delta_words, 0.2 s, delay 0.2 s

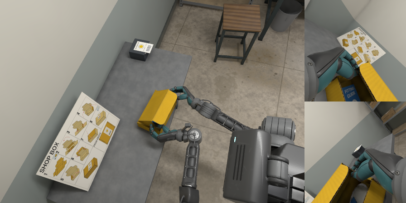R 18 1060 572, -99 13 3, 3 -1 100, 3, tips 16 39 124, 21 57 125, 4 57 123, -13 54 122. L -78 1060 389, -66 18 73, 74 -1 67, 0, tips 15 -41 123, 21 -56 124, 4 -56 124, -12 -54 122. Base. Camera 1973, -7 89 45, 100 8 0

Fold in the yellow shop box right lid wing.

R right 21 near 2 tipaway 0 open 14t499490501i500509500m500508501r500511499 L down 2 away 1 tipaway 0t503488496i500507497m500504498r500503498 B500500500
